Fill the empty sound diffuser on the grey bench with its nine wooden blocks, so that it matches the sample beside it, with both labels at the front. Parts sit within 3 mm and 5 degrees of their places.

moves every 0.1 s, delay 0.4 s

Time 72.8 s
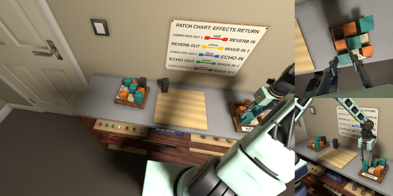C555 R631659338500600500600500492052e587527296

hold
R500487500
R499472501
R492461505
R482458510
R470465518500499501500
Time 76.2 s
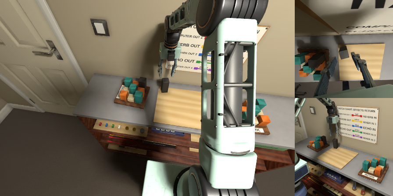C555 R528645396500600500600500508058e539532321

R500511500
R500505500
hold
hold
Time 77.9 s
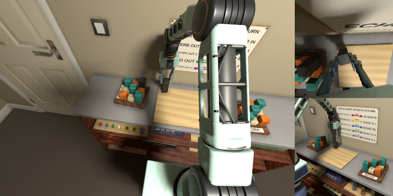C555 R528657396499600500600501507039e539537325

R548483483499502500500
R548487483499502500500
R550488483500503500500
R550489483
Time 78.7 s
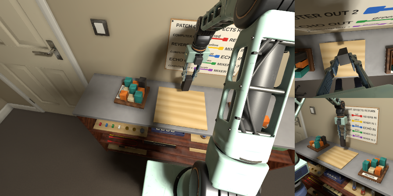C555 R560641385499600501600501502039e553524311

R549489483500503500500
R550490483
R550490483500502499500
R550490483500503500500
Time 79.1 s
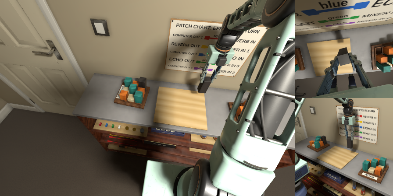C555 R582636378500600500600500499039e561521306

R550491483
R549494483499502500500
R547496483499502499500
R539502486500502499500
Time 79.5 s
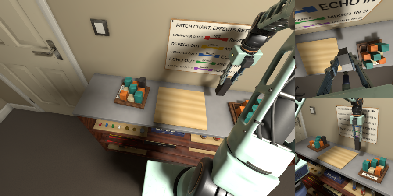C555 R604632370500600500600500495039e569521301

R527507491
R514506496
R504502499
hold
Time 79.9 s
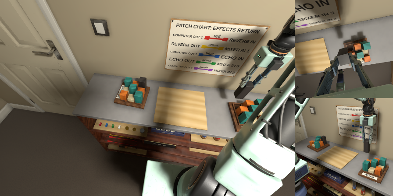C555 R626629363499600500600501492039e578524299

hold
R499513501
R499527502
R500538501
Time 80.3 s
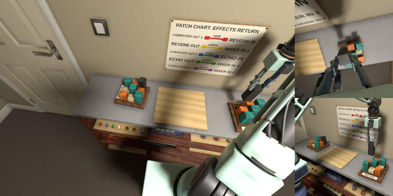C555 R634631361500600500600500491039e582526300

R500541500
R500532500
R500519500
R500513500
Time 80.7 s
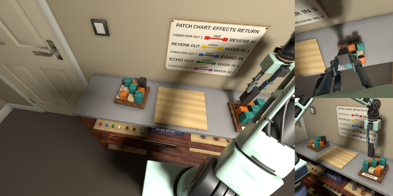C554 R634635361500600500600500491039e583528301

R500511500
R499507500
hold
hold
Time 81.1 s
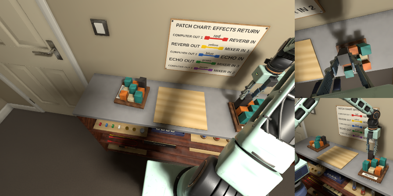C555 R634651361500600500600500491039e586534305

R500501501500500500519
hold
hold
hold
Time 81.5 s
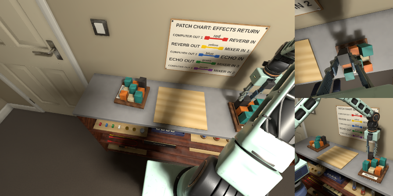C554 R634654361500600500600500491039e587535306

hold
hold
hold
hold
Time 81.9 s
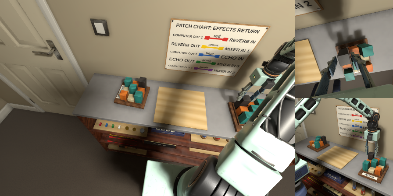C555 R634654361500600500600500491058e587535306

R500489499
R500478499
R501465498
R503458495500500501540
R507458486500500501540
R511463477500500500540
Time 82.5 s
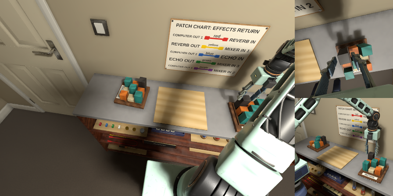C555 R634652361500600500600500491058e586534305

R515469470500500500540
R517476466499500500538
R515483470
R511488479
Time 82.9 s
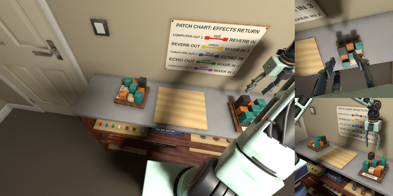C555 R636633357500600501600500491076e583527299

R505494490
hold
hold
hold
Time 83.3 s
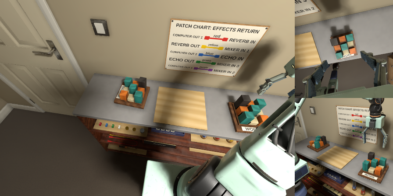C554 R643623344500600500600500491120e582520290

hold
hold
hold
hold
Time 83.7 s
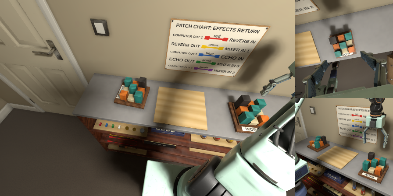C555 R643623342500600500600500491120e582520289

hold
hold
hold
hold
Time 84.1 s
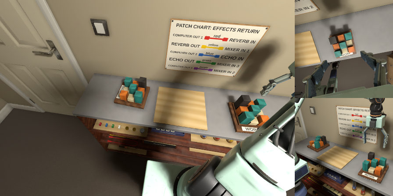C555 R643623342500600500600500491120e582520289

hold
hold
hold
hold
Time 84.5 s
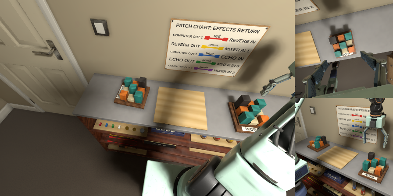C555 R643623342500600500600500491120e582520289

done
